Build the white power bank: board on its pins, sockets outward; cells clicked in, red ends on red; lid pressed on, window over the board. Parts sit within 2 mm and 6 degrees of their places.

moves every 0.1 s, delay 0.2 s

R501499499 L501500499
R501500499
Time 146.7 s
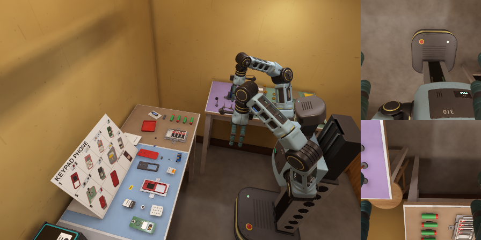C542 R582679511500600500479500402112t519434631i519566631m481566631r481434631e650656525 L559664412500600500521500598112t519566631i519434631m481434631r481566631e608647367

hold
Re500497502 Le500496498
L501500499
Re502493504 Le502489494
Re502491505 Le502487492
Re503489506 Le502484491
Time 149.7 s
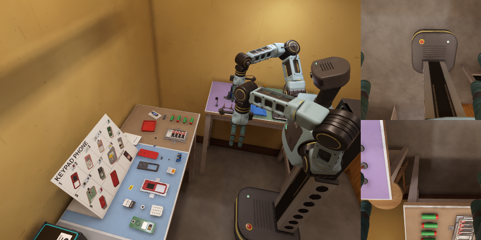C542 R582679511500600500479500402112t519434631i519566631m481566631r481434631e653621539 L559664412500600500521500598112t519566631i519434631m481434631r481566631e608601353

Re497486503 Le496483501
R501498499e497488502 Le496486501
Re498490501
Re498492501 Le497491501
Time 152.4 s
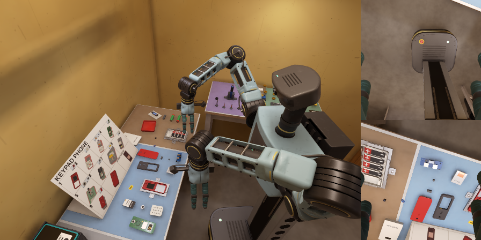C542 R502679443500600500508500400112t519434631i519566631m481566631r481434631e561613492 L510664341500600500491500600112t519566631i519434631m481434631r481566631e572591299

B533529527
B527523521
B520516515
B512510509
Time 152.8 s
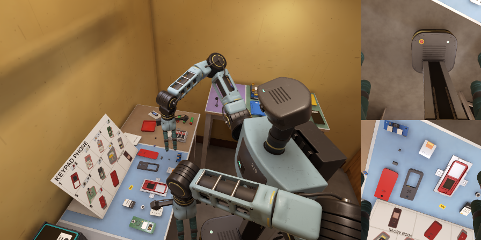C542 R482679416500600500518500402112t519434631i519566631m481566631r481434631e536613471 L499664316500600500482500598112t519566631i519434631m481434631r481566631e565591280

hold
hold
hold
hold
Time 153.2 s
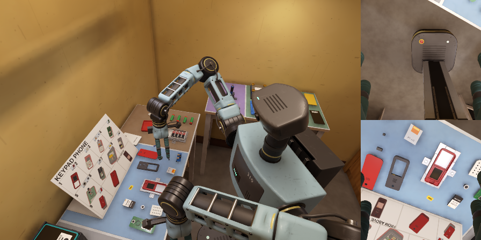C542 R476679407500600500521500402112t519434631i519566631m481566631r481434631e528613463 L496664307500600500479500598112t519566631i519434631m481434631r481566631e563591274

hold
hold
hold
hold
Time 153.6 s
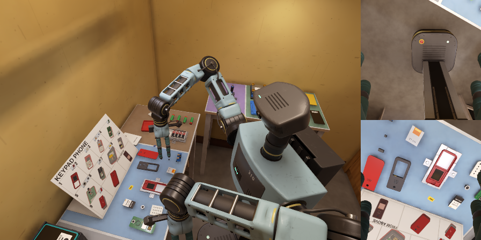C542 R476679408500600500521500402112t519434631i519566631m481566631r481434631e528613463 L497664308500600500479500598112t519566631i519434631m481434631r481566631e563591274

hold
hold
hold
hold
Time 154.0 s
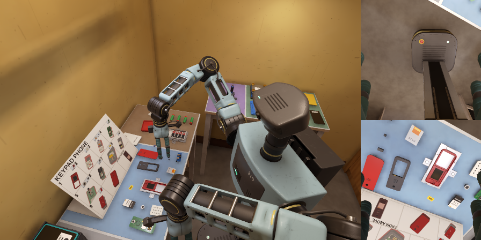C542 R476679408500600500521500402112t519434631i519566631m481566631r481434631e528613464 L497664308500600500479500598112t519566631i519434631m481434631r481566631e563591274

R504503504t500508500i500492500m500492500r500508500 L496496502e493503498
R507508511500501501500t500512500i500488500m500488500r500512500 L491491506e486506496
R512517521500503502500t500511500 L482479512e476510495
R516527530500505502500t500511499i500489499m500489499r500511499 L475468517e469514496
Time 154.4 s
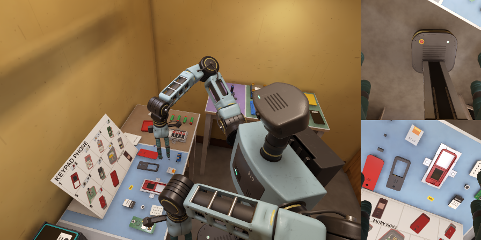C542 R476679408500600500521500402112t519436631i519565631m481565631r481435631e528613464 L496664308500600500479500598112t519566631i519434631m481434631r481566631e562591274

R520538536500509504500t500510500i500490500m500490500r500510500 L472459519e465516499
R521547538500511505500t500510501i500484501m500484501r500516501e532544532 L472456518e465516503
R522554536500512506500t500504500i500495500m500495500r500505500e537521520 L478462514e471512507
R523557535500513506500t500512499i500482499m500482499r500518499 L484472510
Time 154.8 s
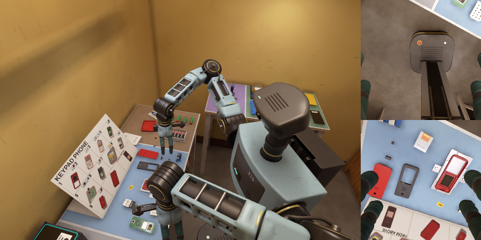C542 R480687417498600500516500401084t519451631i519551631m481551631r481449631e534622473 L489655313500600500479500598112t519566631i519434631m481434631r481566631e554594273

R523559535501514507500t500499499i500502499m500502499r500498499 L491483504
R522559534501515507500 L497492501
R520556531501513506500t500494500i500508500m500508500r500492500
R517551526501510505500
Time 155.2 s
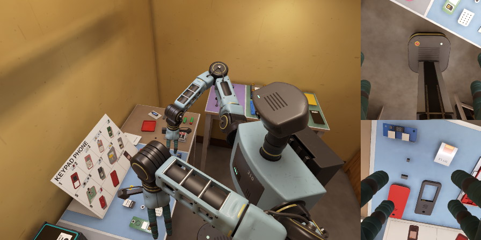C542 R487708430489599500499500400064t519459631i519539631m481539631r481461631e547623477 L482644317500600500479500598112t519566631i519434631m481434631r481566631e546597276

R513540518
R508528511
R505516506
hold
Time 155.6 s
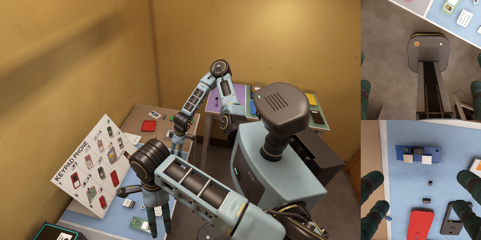C542 R491723438484599502489500401074t519455631i519545631m481545631r481455631e547623476 L482644317500600500479500598112t519566631i519434631m481434631r481566631e546597276

hold
hold
hold
R501499499
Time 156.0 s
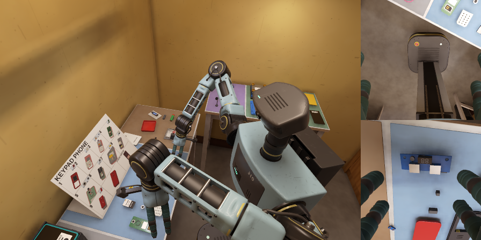C542 R492727440484599502488500401074t519455631i519545631m481545631r481455631e546624477 L482644317500600500479500598112t519566631i519434631m481434631r481566631e546597276

hold
R502498498 L502499499
hold
L502499498
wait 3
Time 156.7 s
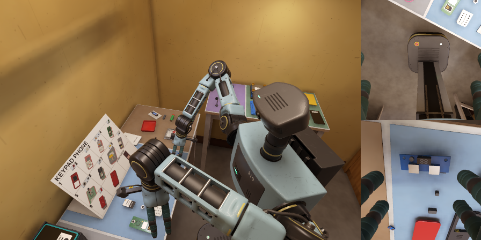C542 R493727440484599502488500401074t519455631i519545631m481545631r481455631e546624477 L482644317500600500479500598112t519566631i519434631m481434631r481566631e546597276

R499507499496501501500t500505500i500496500m500496500r500504500
R497514499492501502500
R495519499490500502500t500505500i500496500m500496500r500504500
R495520500491500502500t500504500i500496500m500496500r500504500
R496517500494500501500t500501500i500499500m500499500r500501500
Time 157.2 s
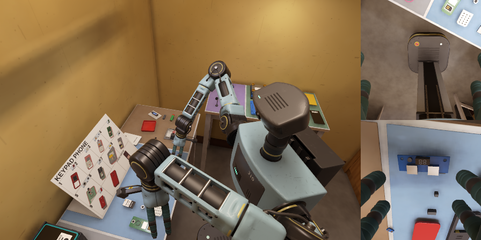C542 R492729439484599499487497401069t519458631i519543631m481543631r481457631e546625477 L482644317500600500479500598112t519566631i519434631m481434631r481566631e546597276

R497513499496500501500t500511499i500484498m500484498r500516498
R498508499t500502500i500497500m500497500r500503500
Rt500513498i500482497m500482497r500518497
Rt500496500i500504500m500504500r500496500
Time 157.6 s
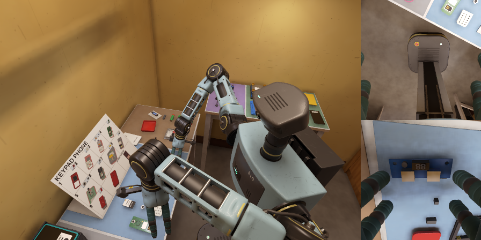C542 R490735439482598491488488401061t519462631i519539631m481539631r481461631e544629478 L482644317500600500479500598112t519566631i519434631m481434631r481566631e546597276

R501500500i500505500m500505500r500495500
Rt500492501i500509501
Ri500505501
Rt500499500i500502500
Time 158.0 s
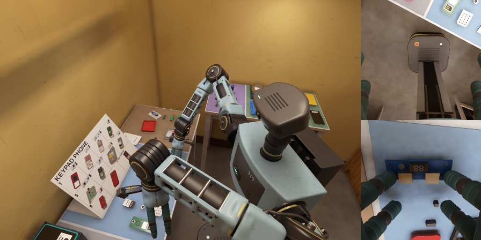C542 R490736439482598490488487402051t519466630i519533631m481532631r481468631e544630479 L482644317500600500479500598112t519566631i519434631m481434631r481566631e546597276

hold
R501500500t500511500i500488500m500489500r500511500
Rt500503500i500495500m500495500r500505500
R501501500t500507500i500490499m500489499r500511499
Rt500509498i500486497m500486497r500514497
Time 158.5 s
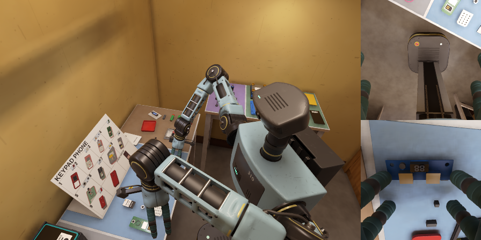C542 R490736439482598490488487402057t519464631i519536631m481536631r481464631e544630479 L482644317500600500479500598112t519566631i519434631m481434631r481566631e546597276

Rt500510498i500486497m500486497r500514497
hold
Rm500495499r500505499
hold
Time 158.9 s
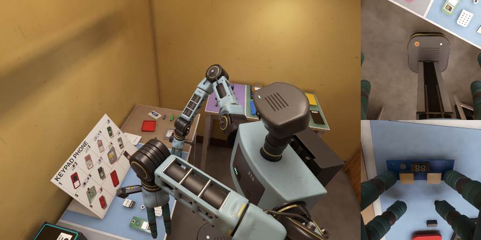C542 R490736439482598490488487402047t519468631i519531631m481520629r481480629e544630479 L482644317500600500479500598112t519566631i519434631m481434631r481566631e546597276

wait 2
R501498500
R501496500
R501492501
R500487503
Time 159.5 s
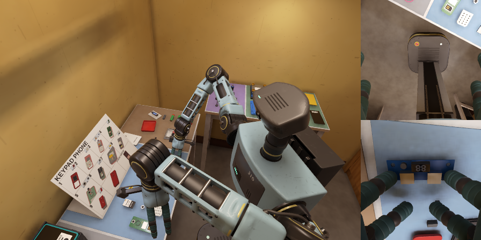C542 R490736440482598490488487402047t519469631i519531631m481517628r481483628e544630479 L482644317500600500479500598112t519566631i519434631m481434631r481566631e546597276

R498479514501500500500
R496472527
R493471544503502500500
R491474557504504499500
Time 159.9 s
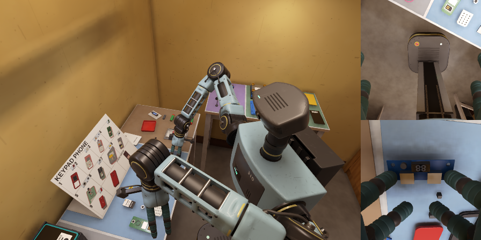C542 R489731444482598490488488401047t519469631i519531631m481517628r481483628e547624477 L482644317500600500479500598112t519566631i519434631m481434631r481566631e546597276

R489482566506505499500
R488489571507506498500
R488497570507505498500
R490504565507505498500
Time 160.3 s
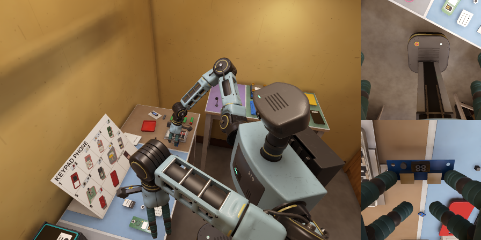C542 R486724461483598495484492402047t519469631i519531631m481517628r481483628e551620475 L482644317500600500479500598112t519566631i519434631m481434631r481566631e546597276

R492512552506504499500
R495517538
R498517522
R500514510
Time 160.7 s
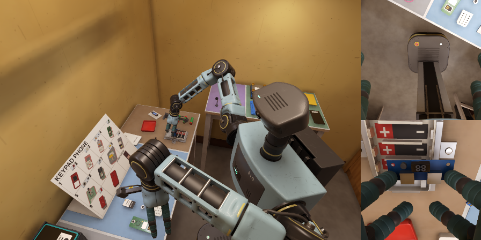C542 R482726481485599502479499402047t519469631i519531631m481517628r481483628e550623477 L482644317500600500479500598112t519566631i519434631m481434631r481566631e546597276

hold
hold
R501501499
R501500499
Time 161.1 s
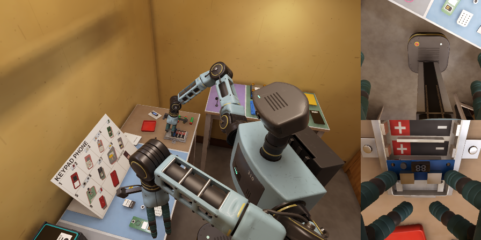C542 R481730485485599504478500402047t519469631i519531631m481517628r481483628e548626478 L482644317500600500479500598112t519566631i519434631m481434631r481566631e546597275

hold
hold
R496500501500501500500
R489501503
R481503505500502500500
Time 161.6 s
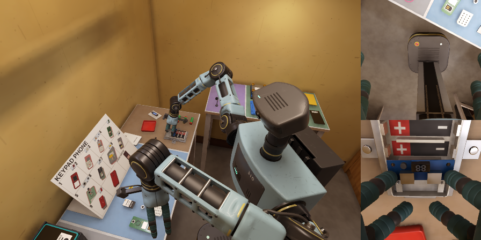C542 R481731485484599504478500403047t519469631i519531631m481517628r481483628e548626478 L482644317500600500479500598112t519566631i519434631m481434631r481566631e546597275

R478504506500502500500
R483504504
R491504502
R498504500
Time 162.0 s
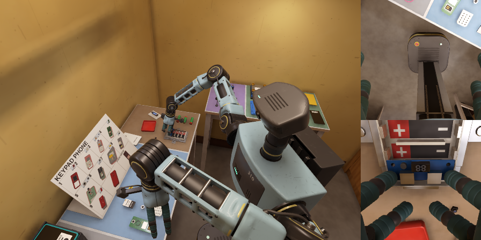C542 R474732487485599504476500403047t519469631i519531631m481517628r481483628e544632480 L481644317500600500479500598112t519566631i519434631m481434631r481566631e546597275

R500503499
hold
hold
hold
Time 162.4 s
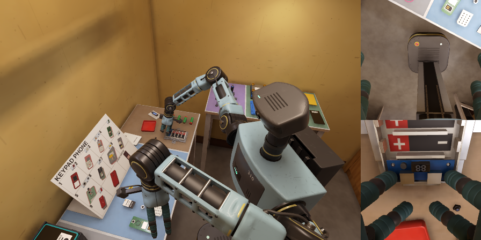C542 R473733488485599504476500403047t519469631i519531631m481517628r481483628e544633480 L482644317500600500479500598112t519566631i519434631m481434631r481566631e546597275

R501500500t500509499m500501501r500499501
Rt500505500i500492499m500506502r500494502
Rt500497500i500502500m500516503r500484503
Rt500491500i500509500m500522502r500478502
Rt500490500i500510500m500519501r500481501
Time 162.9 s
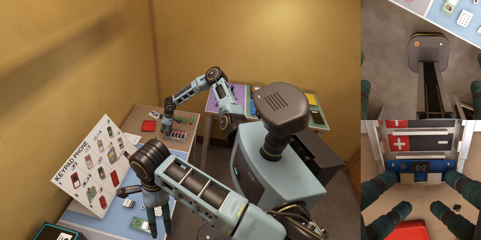C542 R473734488485599504476500403047t519469631i519532631m481519629r481481629e543634480 L482644317500600500479500598112t519566631i519434631m481434631r481566631e546597275

R502498499t500488500i500512500
R502494499t500487500i500515500m500506500r500494500
R502488499t500486500i500516500
R503481499t500489500i500516500
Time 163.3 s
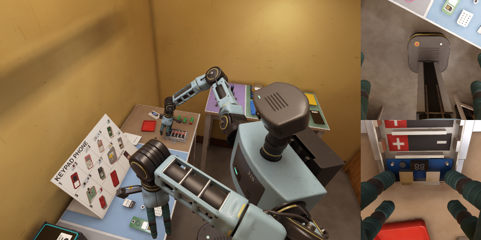C542 R473733487485599504476500403050t519466630i519532631m481539631r481461631e543634480 L482644317500600500479500598112t519566631i519434631m481434631r481566631e546597276

R505476498t500501500i500504500
R506478498t500504500i500497500e510489498
R505483498t500505500i500495500
R503490499
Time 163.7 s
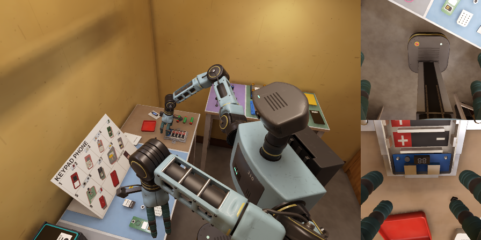C542 R474728487485599504476500403075t519455631i519546631m481541631r481459631e545630479 L482644317500600500479500598112t519566631i519434631m481434631r481566631e546597276

Ri500497500
hold
hold
hold
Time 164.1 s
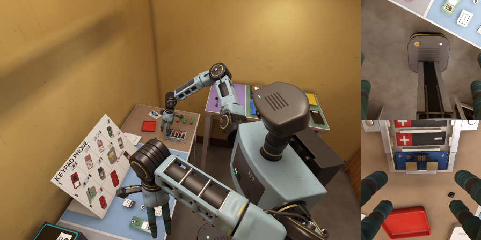C542 R475725487485599504476500403067t519459631i519542631m481541631r481459631e547628479 L482644317500600500479500598112t519566631i519434631m481434631r481566631e546597275

hold
R502495502500496500500t500512500i500488500m500488500r500512500
R503491507500489499500t500504500i500495500m500495500r500505500
R504489516500477498500t500504500i500496500
R506490525500465497500t500505500i500495500m500495500r500505500
